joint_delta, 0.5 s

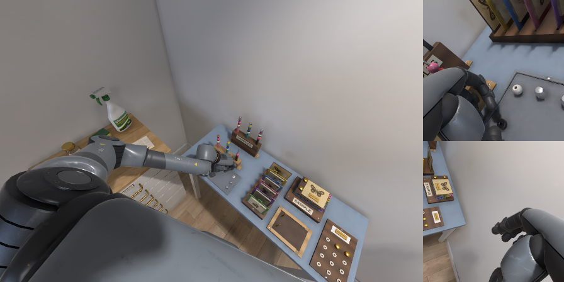R joints 62 138 -79 68 -43 86 112, 253 -681 1361, -26 -12 -96, 93 24 -28, 96, tips 17 -13 122, 29 106 123, 6 107 125, -18 107 121. L joints 32 49 -78 96 27 -25 28, 485 93 823, 0 1 -100, -65 76 0, 11, tips 17 -27 107, 26 -65 109, 6 -44 75, -13 -40 67. Torso joints 812. Base. Head 22 53. Camera 119 27 1558, 56 22 -80, 37 -93 0

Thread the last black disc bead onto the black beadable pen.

Rt500500500i500500500m500500500r500500500 L491480499467493516494501t500500500i499500500m500500499r500500500 B500500500 E500500
